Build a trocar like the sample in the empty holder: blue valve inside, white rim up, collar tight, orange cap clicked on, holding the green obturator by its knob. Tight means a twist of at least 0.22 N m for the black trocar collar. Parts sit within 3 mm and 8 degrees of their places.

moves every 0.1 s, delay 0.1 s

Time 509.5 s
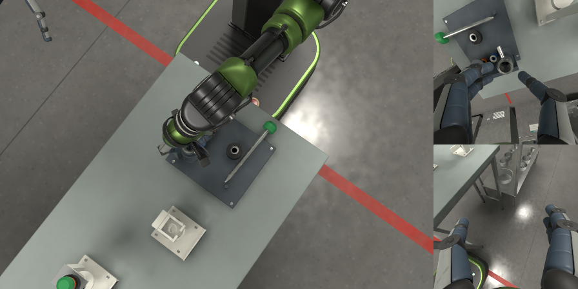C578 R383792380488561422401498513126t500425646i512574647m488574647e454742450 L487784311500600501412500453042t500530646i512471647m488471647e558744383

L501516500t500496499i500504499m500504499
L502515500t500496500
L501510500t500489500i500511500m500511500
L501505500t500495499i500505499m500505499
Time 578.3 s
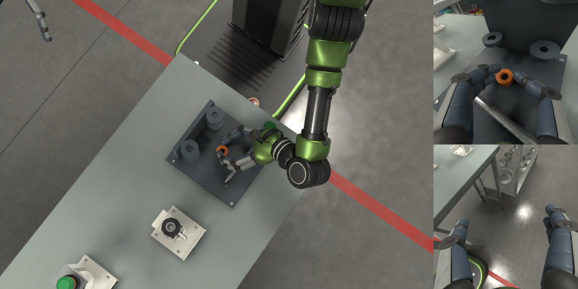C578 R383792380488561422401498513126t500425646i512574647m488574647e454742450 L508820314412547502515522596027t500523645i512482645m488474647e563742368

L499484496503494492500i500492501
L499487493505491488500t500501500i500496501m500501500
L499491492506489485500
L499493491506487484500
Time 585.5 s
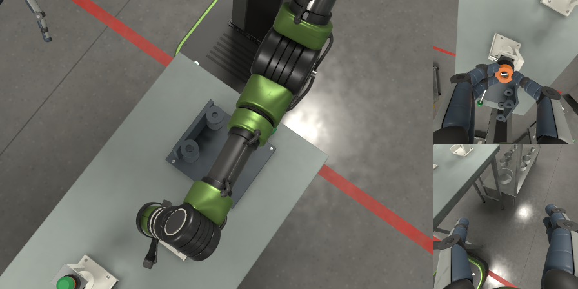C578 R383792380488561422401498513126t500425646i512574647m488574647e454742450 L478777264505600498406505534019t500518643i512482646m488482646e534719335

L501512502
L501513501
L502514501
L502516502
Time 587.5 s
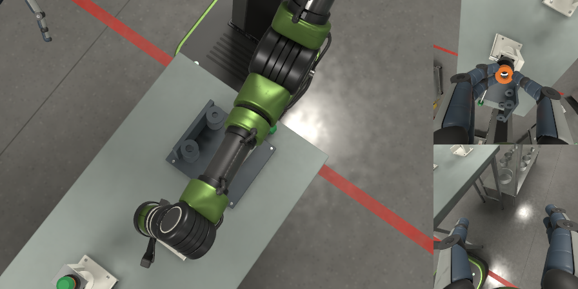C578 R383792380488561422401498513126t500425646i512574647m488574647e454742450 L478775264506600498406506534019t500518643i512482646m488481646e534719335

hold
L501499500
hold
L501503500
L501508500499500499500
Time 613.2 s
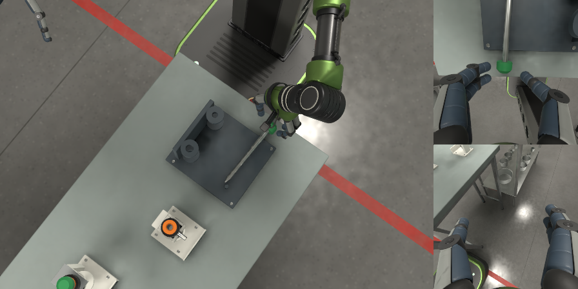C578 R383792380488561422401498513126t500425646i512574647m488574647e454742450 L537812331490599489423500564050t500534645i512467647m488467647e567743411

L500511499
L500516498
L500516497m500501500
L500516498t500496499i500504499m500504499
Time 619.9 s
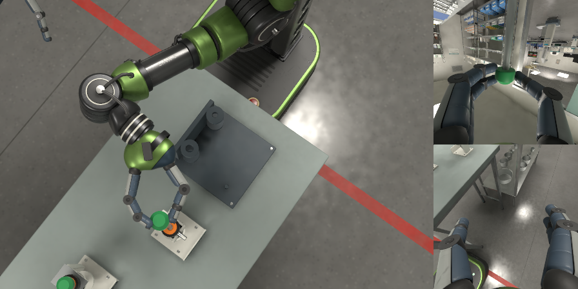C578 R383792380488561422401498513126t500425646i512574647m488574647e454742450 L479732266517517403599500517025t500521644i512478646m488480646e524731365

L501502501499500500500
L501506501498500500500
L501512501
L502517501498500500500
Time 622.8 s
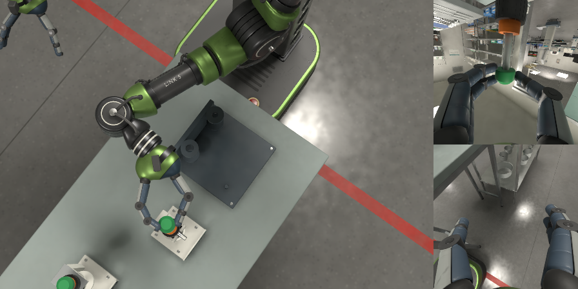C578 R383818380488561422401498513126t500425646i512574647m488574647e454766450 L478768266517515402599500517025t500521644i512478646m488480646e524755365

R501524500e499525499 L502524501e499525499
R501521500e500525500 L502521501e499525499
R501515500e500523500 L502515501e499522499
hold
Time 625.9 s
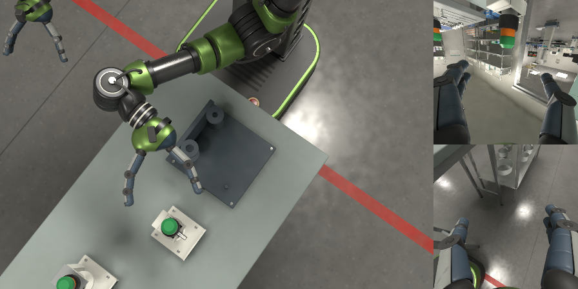C578 R383826380488561422401498513126t500425646i512574647m488574647e454777450 L476762280517515403599500517126t500574645i512427647m488428647e525768371

Lm500499500
hold
hold
hold
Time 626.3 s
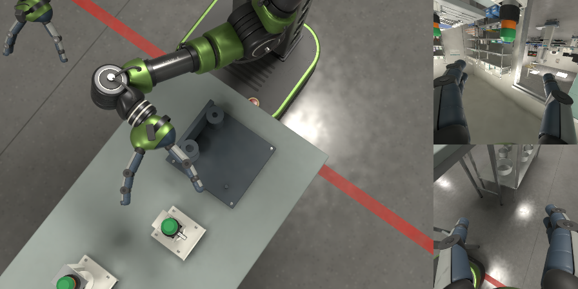C578 R383826380488561422401498513126t500425646i512574647m488574647e454777450 L476761281517515403598500517126t500575645i512426647m488426646e525768371

hold
hold
hold
hold
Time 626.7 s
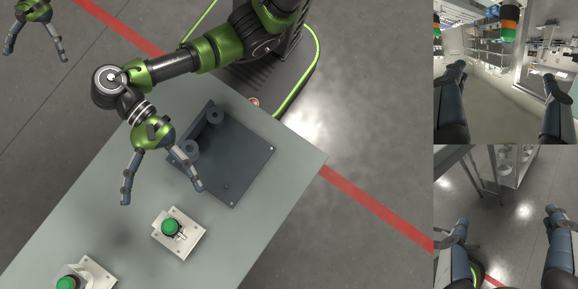C578 R383826380488561422401498513126t500425646i512574647m488574647e454777450 L476761281517515403598500517126t500575645i512426647m488426646e525768371

hold
hold
hold
hold
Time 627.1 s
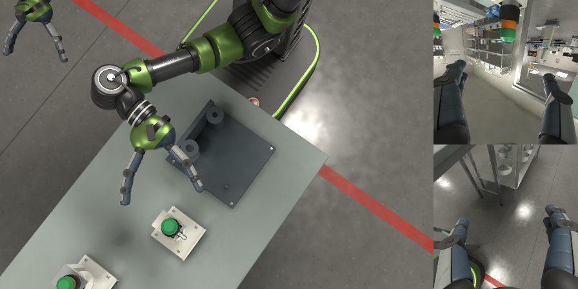C578 R383826380488561422401498513126t500425646i512574647m488574647e454777450 L476761281517515403598500517126t500575645i512426647m488426646e525768371

done
